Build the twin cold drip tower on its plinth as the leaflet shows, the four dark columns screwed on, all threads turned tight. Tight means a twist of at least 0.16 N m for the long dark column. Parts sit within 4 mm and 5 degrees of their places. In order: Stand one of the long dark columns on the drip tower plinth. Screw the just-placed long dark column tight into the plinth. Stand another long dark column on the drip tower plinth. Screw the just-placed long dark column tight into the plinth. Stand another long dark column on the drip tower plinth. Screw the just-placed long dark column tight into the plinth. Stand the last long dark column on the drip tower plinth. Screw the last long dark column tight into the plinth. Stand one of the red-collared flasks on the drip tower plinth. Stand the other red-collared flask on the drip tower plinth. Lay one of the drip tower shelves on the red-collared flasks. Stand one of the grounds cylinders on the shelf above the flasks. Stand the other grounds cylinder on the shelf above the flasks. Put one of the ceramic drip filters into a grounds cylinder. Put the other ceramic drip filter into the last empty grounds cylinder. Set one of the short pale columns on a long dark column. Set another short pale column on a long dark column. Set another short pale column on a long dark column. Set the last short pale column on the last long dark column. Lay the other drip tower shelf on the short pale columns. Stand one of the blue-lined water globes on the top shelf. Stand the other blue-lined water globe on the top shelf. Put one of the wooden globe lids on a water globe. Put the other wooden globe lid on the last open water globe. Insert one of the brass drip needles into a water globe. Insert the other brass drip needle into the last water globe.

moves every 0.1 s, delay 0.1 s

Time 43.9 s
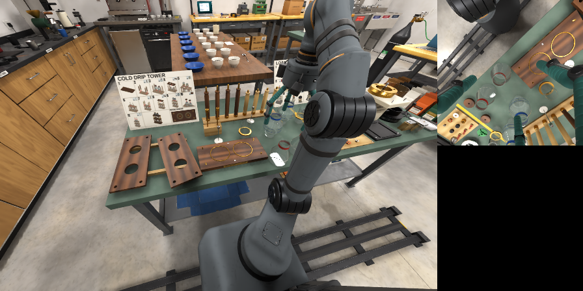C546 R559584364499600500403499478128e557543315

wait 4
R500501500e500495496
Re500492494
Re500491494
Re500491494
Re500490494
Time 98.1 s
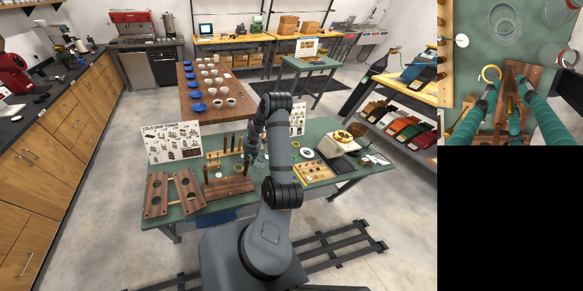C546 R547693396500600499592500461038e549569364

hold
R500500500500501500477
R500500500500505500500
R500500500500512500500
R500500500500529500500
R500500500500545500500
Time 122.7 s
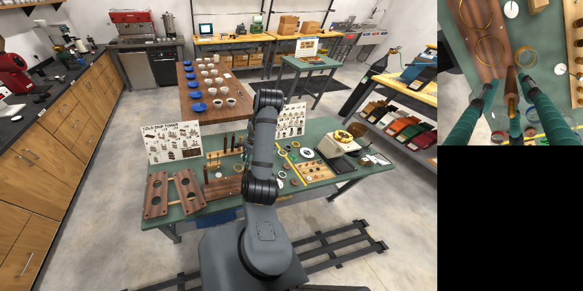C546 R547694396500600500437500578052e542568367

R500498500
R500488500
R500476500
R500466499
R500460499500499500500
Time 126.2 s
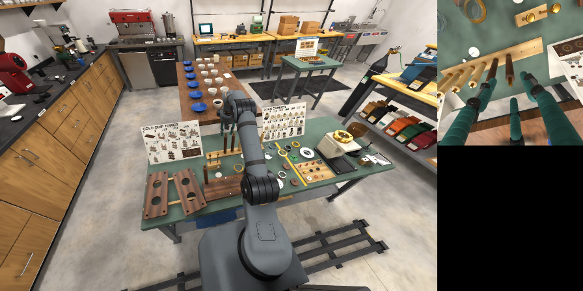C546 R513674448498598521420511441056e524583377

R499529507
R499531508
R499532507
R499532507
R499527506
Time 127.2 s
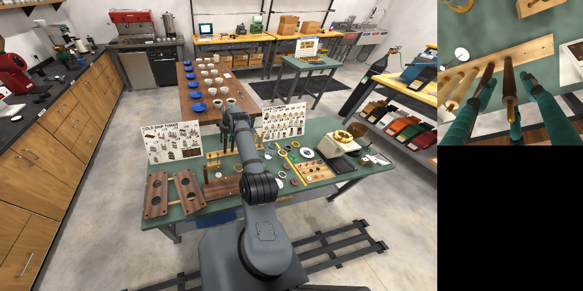C546 R512697453498598521420511441056e523602383

R500500500500500500460
R500500500500500500460
R500500500500500500460
R500500500500500500463
hold
hold
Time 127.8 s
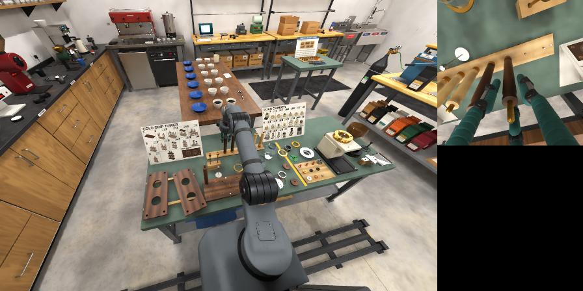C546 R512697453498598521420511441031e523602383

hold
hold
hold
hold
R500490501
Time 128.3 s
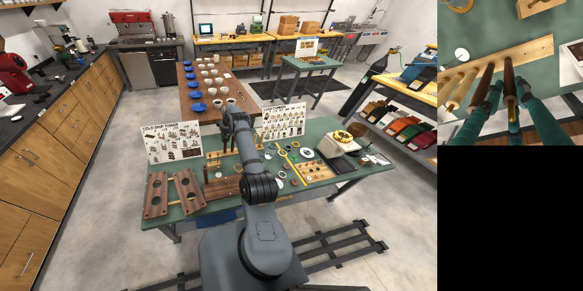C546 R512697452498598521420510441029e523602383

R500481499
R500479487
R500483472
R500488458
R500492449498500500500
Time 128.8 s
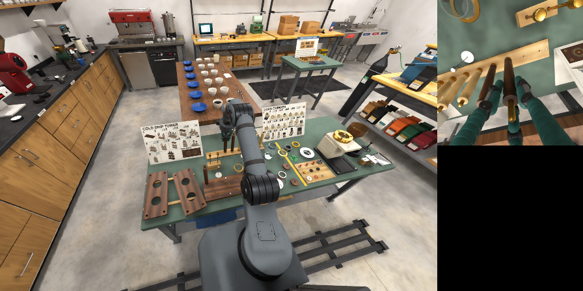C546 R512688442498597523420512441029e523584377

R501495445
R500496445
R499496445
R497496444
R493496445
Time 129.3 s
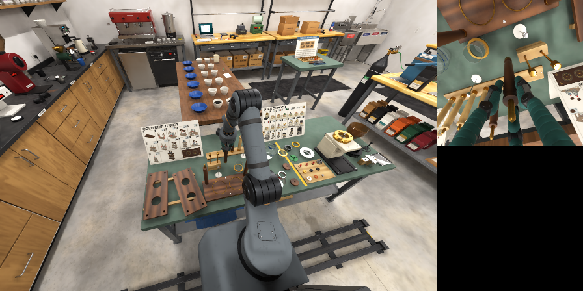C546 R512685413497597522420511441029e523565363

R489496447
R488498457498500500500e491487481
R489499468498500500500e491492487
R491500473e487493490
R490501474e483494490
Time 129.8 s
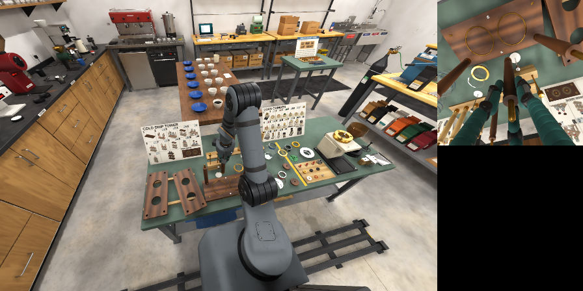C546 R506683392497598521420510441029e516557353

R488500477e479495489
R488500480499500499500e478497488
R490500482e479499486
R491500483
R491499483
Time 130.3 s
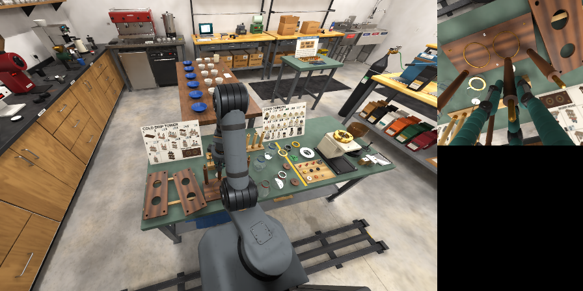C546 R501682381497598520420510440029e506555345

R489499481
R481498471
R473498461
R470498458
R473500462
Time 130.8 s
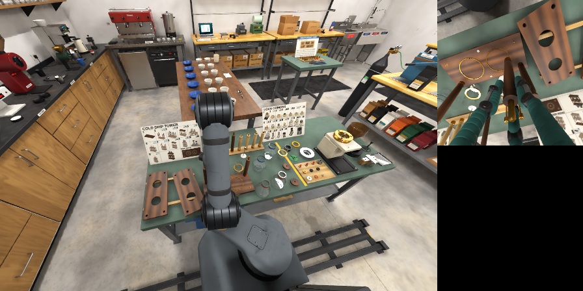C546 R489681365497598521420511441029e494554329

R482506474499500500500
R491511485
R496509494
hold
hold
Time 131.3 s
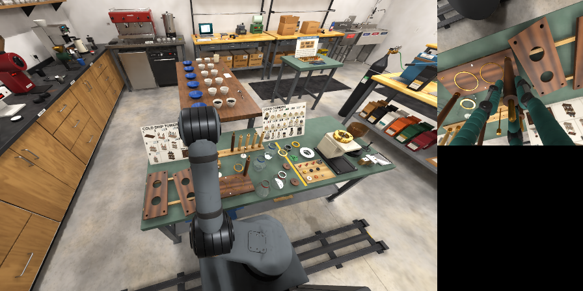C546 R484685357497598520420510440029e489557322

hold
R504505501499500500500
R506511501498500500500
R505512501498500500500
R502510501
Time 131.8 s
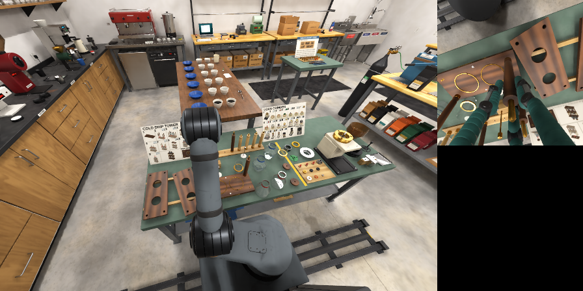C546 R485688357497598518420509440029e490560325

R501508500
R500507499500500500500
R500508499
R500508501
R500504500
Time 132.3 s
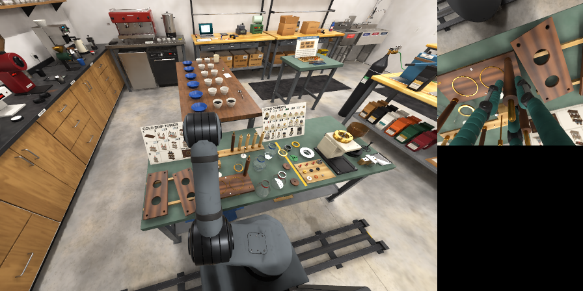C546 R485693357497599517420508440029e490563326

hold
R501502501
hold
R501502501500501500513
hold
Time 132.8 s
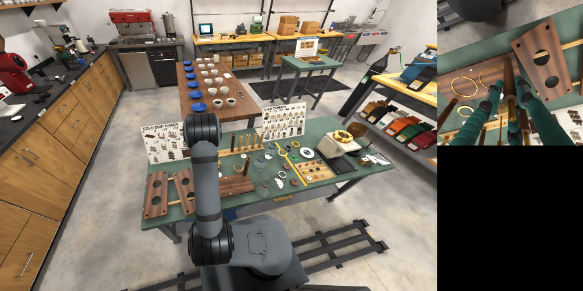C546 R485693357497599517420508440030e490564326

hold
hold
hold
hold
hold
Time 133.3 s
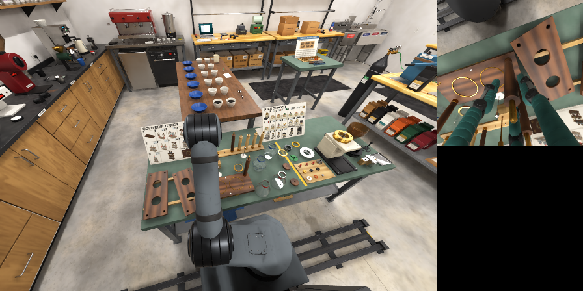C546 R486693357497598517420508441042e490564326

hold
R500500500
R500500501
R500500501501500499500
hold
R501500499e500499504
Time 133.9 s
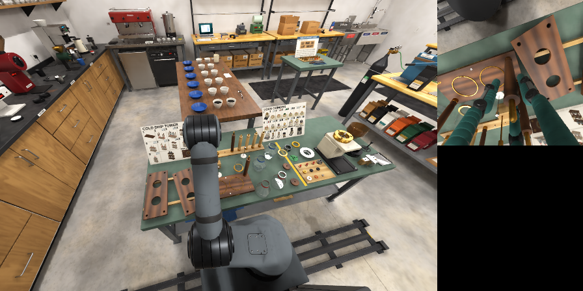C546 R486693357498598518420509441042e489565325

Re501500502
R501500501e501497509
R500500500498500500500e500498508
R500499499496500499500
R500500500493500499500
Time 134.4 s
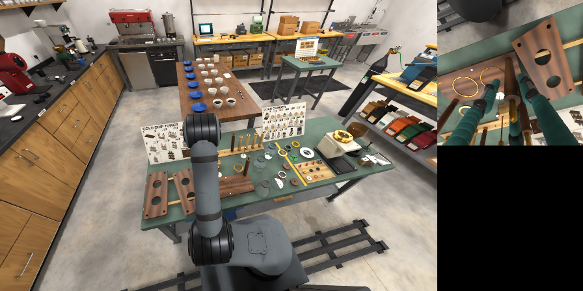C546 R486693357499599515420508440042e489564329

R500500500491500499500e500492540
R501500500491500499500e500499519
R502500499492500499500
R497500495492500500500
hold
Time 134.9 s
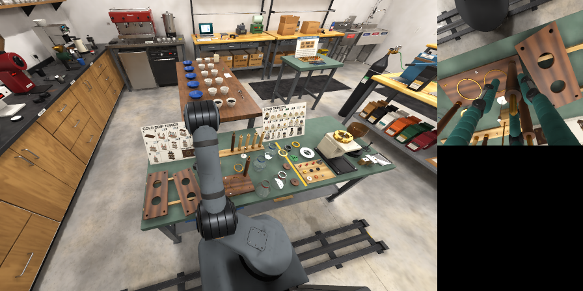C546 R487693357502600502420503440042e489563339

hold
R500500500
hold
R500500499500497500496
R500500500500492500500
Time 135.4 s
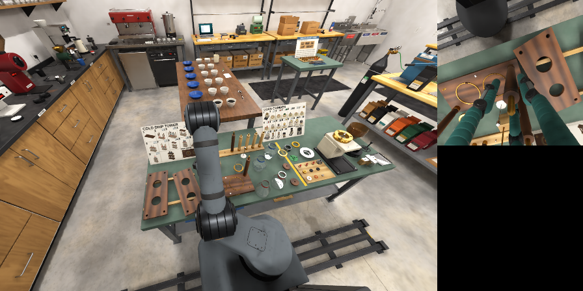C546 R485693357501600500421501439042e489563338

R500500501500480500500
R500500500500463500500
R500500500500452500500
R500500500500449500500
R500500501500449500500
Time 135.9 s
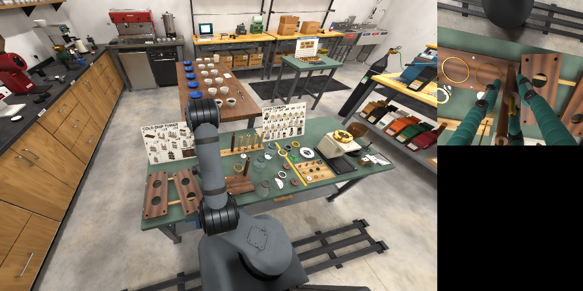C546 R485693356501600501479501402038e489562341

R500500500500448499500e499501501
R500500500500448499500e499502497
R500500499500448500500e502500497
R500500500500448500500e501502497
R500500501500448499500e499500497
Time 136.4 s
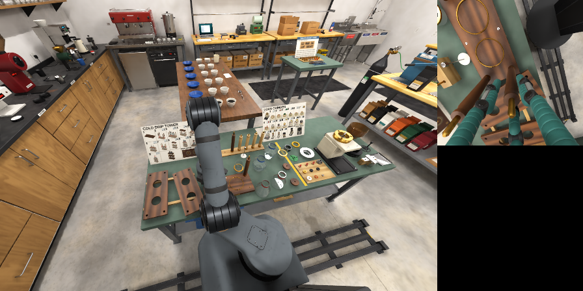C546 R485693357500600501563501422038e489562341

R500500500500448499500e500499501
R500500500500448500500
R500500501500460500500
R501500501500481500500
R500500499
